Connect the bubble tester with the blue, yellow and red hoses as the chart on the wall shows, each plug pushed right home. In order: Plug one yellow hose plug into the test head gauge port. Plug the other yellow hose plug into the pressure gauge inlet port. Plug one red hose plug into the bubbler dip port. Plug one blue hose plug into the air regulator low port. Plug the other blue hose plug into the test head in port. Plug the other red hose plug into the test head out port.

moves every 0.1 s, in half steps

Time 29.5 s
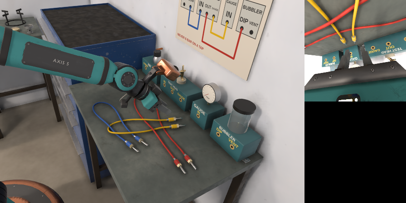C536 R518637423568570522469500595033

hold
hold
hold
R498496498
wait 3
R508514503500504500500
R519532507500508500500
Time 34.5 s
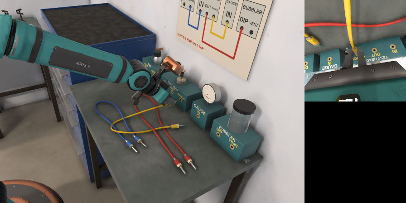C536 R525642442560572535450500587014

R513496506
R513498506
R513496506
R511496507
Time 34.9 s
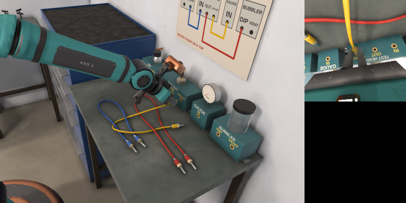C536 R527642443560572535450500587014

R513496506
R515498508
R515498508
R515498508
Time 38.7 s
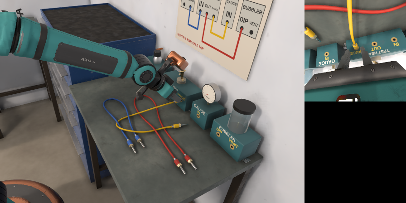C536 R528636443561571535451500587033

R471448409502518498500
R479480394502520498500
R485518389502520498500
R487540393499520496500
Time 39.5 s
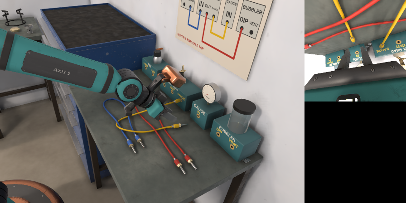C536 R523638414568569523468499595033

hold
hold
hold
hold
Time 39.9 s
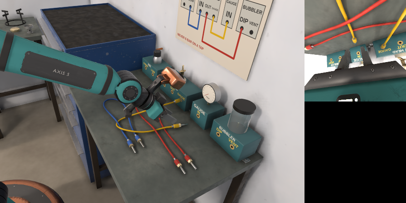C536 R523639414568569523469500595033

hold
R509512505498502500500
R519528507498506500500
R528542510
R525544509500506500500
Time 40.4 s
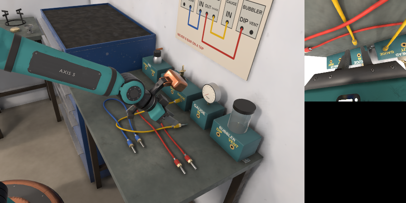C536 R526643415569570521471500596033

R517538508
R511532505
R504524501
R502516500
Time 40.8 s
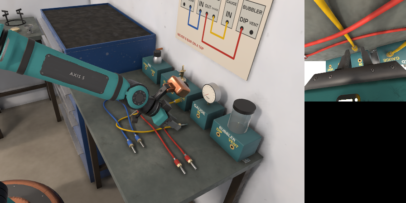C536 R528648416569570520472500596033

R500508500
hold
hold
hold
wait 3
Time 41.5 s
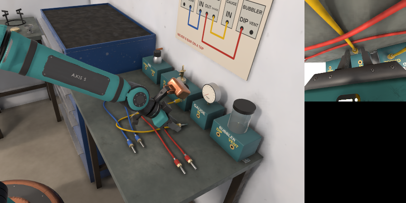C536 R529650416569570520472500596033

R498496498500500500468
hold
hold
hold
R500490500
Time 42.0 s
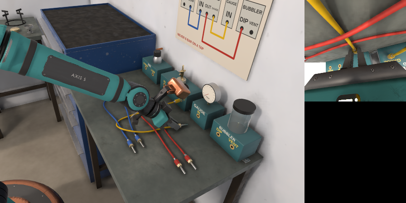C536 R529650416569570520472500596014

R502474500500496498500
R502462500500492498500
R502460500502486500500
R504466499500482500500
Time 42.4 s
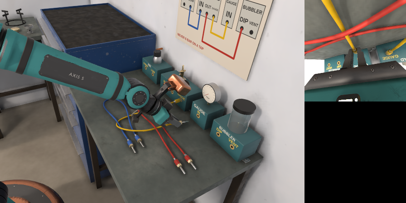C536 R529646416569569522469500595014

R508468499500478500500
R511474494500476500500
R515482492502474500500
R525492492502478498500
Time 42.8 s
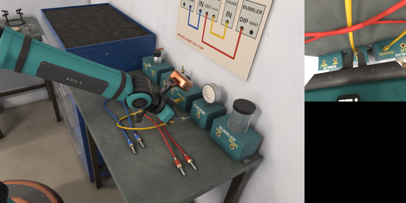C536 R530642415565570530458500591014

R541500502502484498500
R541504506
R527502506
hold
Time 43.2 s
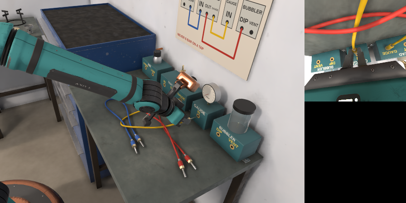C536 R537643415563569536451500587014

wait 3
R498498500
hold
hold
R500498502
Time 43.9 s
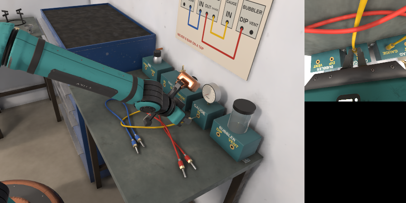C536 R537642416563569536451500587014

R503498506
R507498507498500500500
R509498509
R511498507
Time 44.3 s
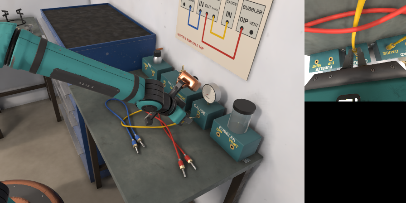C536 R538643416563569536451500587014

R511498507
R511496507500498500500
R513498508
R513498508
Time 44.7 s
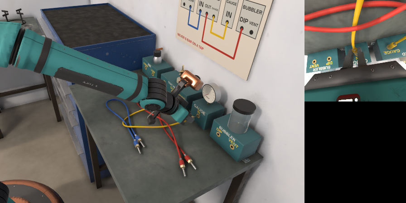C536 R540643418563569536450500587014

R511498507
R513496506
R515496508
R516496510
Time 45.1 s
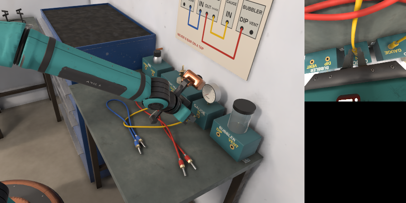C536 R542643419562570536450500586014

R516496510
R518496510
R520498511
R522498513
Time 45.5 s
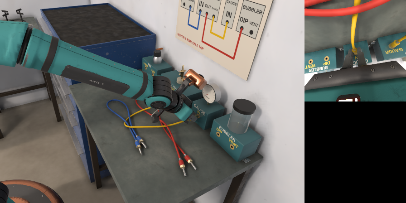C536 R544642420561571536449500586014

R522498513
R520498511
R518498510
hold
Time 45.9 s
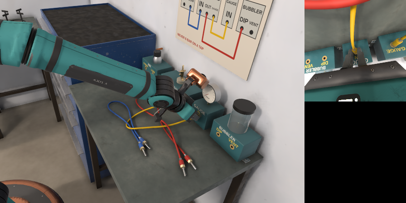C536 R545642421561571535450500586014

hold
R505498503
R496498499
R494498497
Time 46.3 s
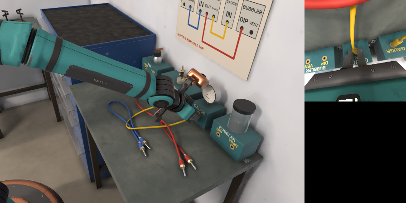C536 R545642421561571535450500586014

hold
hold
hold
R498496498
hold
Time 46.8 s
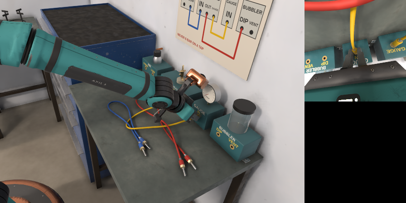C536 R545643421562569536450500587014

hold
R496496499
R496496499500500500519
hold
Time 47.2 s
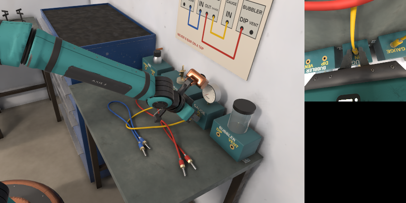C536 R545643420562570536450500586032

hold
hold
R495490497500502498500
R484472490500506498500
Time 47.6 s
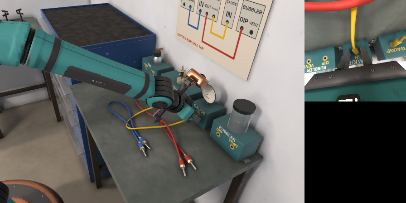C536 R545642420562570536450500587033

R475456483500510500500
R475454479500520500500
R481462478500528500500
R487472480500534500500
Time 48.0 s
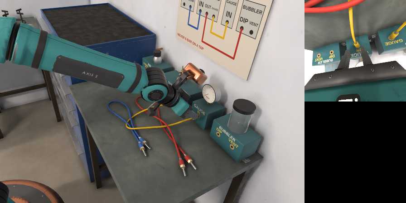C536 R542635417566570528461500592033

R489474477500538500500
R488474473500540500500
R487474467500544500500
R486476460500550500500
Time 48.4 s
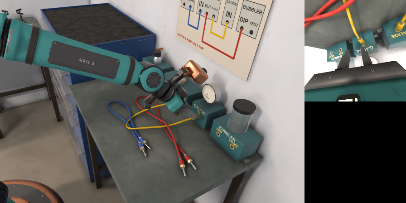C536 R540632412570570513483500598033

R487478451500556500500
R488482443500564500500
R487488437498566500500
R487498435498568500500
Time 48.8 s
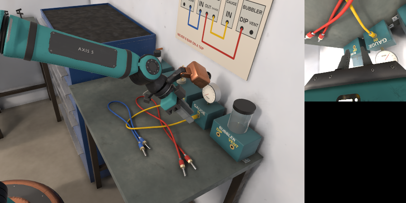C536 R538630403570570488518500598033

R485506433498570500500
R483512438500570500500
R482518440500570500500
R480522442498568500500
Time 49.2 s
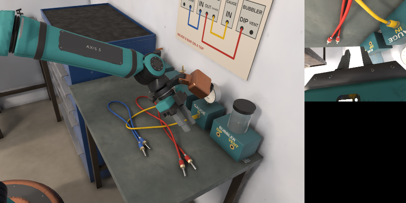C536 R536632393560570462554499584033

R480526442498570502500
R480530446498570502500
R481528450500566502500
R482526460500554502500
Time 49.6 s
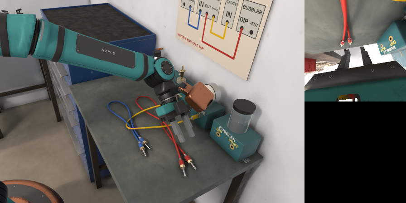C536 R533637384541571442582499557033

R484518472500540502500
R490510483498524502500
hold
hold
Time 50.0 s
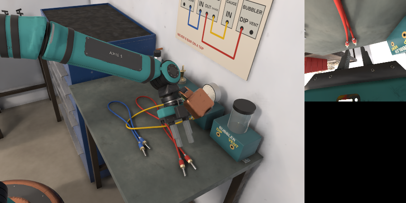C536 R532639381532571437589500546033

hold
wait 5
R496498503
hold
hold
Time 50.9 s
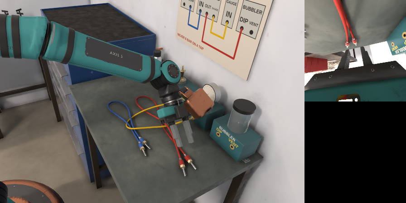C536 R532639381532571437589500545033

hold
R507510489502500498493
R513524480
R518538473
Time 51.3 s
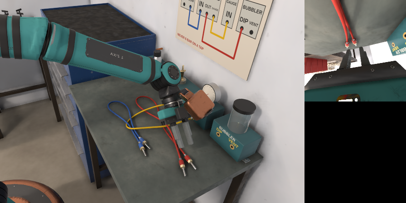C536 R533641380532571437589500545026

R516542473
R511538480
R506532487
R501522494
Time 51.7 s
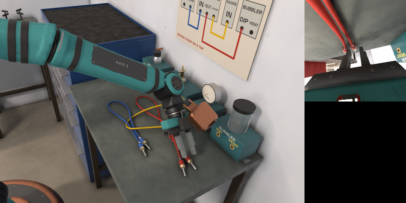C536 R535648376532571437589499545026

R499516496
hold
hold
R498498500
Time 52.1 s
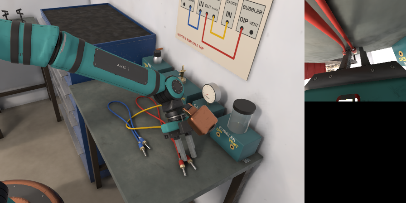C536 R536650376532571437589499545026

hold
hold
hold
hold
hold
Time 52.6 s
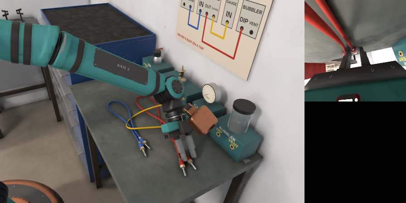C536 R536650376532571437589499545026

R498498500500500500475
hold
hold
hold
R498490500500496500500
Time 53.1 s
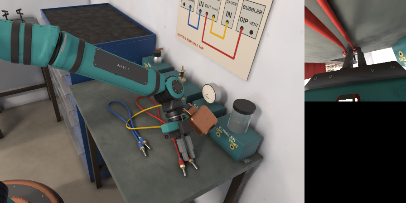C536 R536650376532571437589500545014

R502476502500488500500
R505464503500476500500
R507462507500460500500
R509466509500448500500
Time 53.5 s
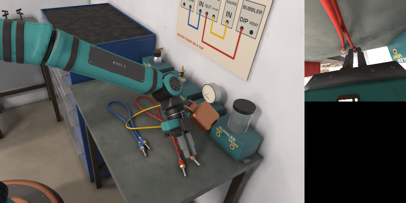C536 R536647376537571440585500552014

R510468511500438500500
R512470512500436500500
R510472515500434500500
R512472516502434500500
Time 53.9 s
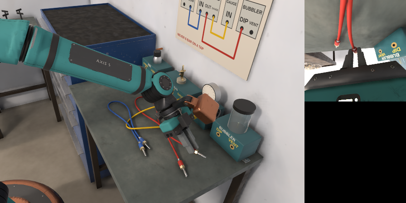C536 R539641378556571458559501581014

R512474516502434500500
R513476518502436500500
R515482520502436500500
R515488520502440500500
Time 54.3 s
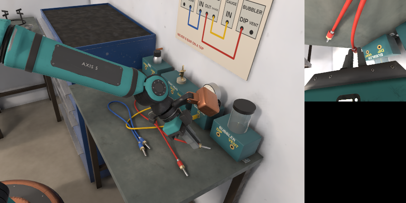C536 R541638381567572481526501597014

R515494520502444500500
R513500518502450500500
R510502517502456498500
R510504515502460498500
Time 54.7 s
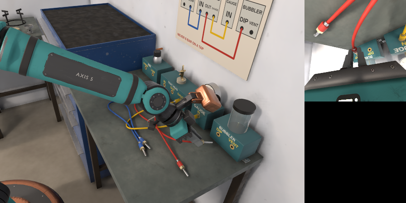C536 R543638384569572500499501600014

R508502513500464500500
R508504511500464500500
R508502513500464500500
R508504513500460500500
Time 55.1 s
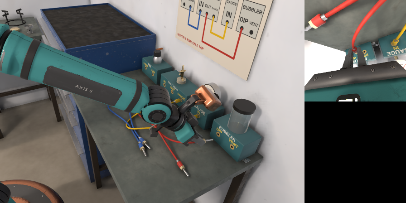C536 R545639386567572517475500597014

R508504517500456500500
R515504520500458500500
R528508524502468500500
R534508526502480500500
